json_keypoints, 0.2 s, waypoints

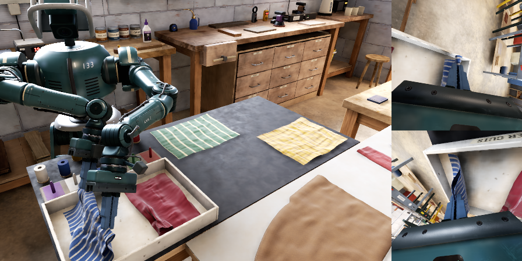R 576 45 120, 52 -29 -81, -32 81 -49, 2. L 733 103 119, 62 -21 -76, 32 -81 49, 3. Base. Camera 1248 169 651, -83 23 -50, 26 97 2
{"right": {"points": [513.8, 79.4, 216.2, 579.8, 36.2, 125.0, 572.7, 54.1, 114.1]}, "left": {"points": [659.3, 128.9, 209.8, 737.1, 94.0, 124.7, 729.8, 112.4, 113.5]}, "base": [0.0, 0.0, 0.000]}

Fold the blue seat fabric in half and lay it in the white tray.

{"right": {"points": [505.0, 99.4, 192.5, 570.4, 59.7, 99.5, 563.4, 77.0, 89.6]}, "left": {"points": [650.7, 149.7, 191.0, 727.6, 117.8, 104.0, 720.8, 135.0, 94.2]}, "base": [-0.1, 0.2, 0.000]}
